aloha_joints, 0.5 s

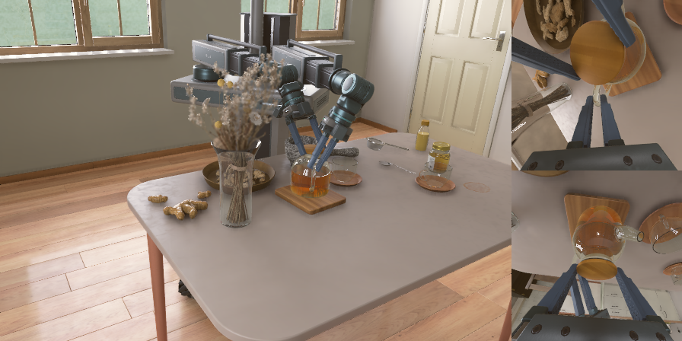R joints -52 62 94 5 -53 -9, 462 395 153, 30 52 -80, -87 50 0, 71. L joints 39 74 65 27 -91 -7, 535 423 130, 27 -36 -89, -47 76 -45, 13. Torso joints 604. Camera 1654 698 584, -86 -35 -38, -38 92 2
[0.677, 0.074, 0.065, 0.466, -1.581, -0.114, 0.16, -0.914, 0.062, 0.094, 0.096, -0.933, -0.166, 0.89, 0.604]

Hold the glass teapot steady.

[0.678, 0.074, 0.065, 0.466, -1.581, -0.114, 0.59, -0.915, 0.062, 0.095, 0.095, -0.933, -0.165, 1.00, 0.604]
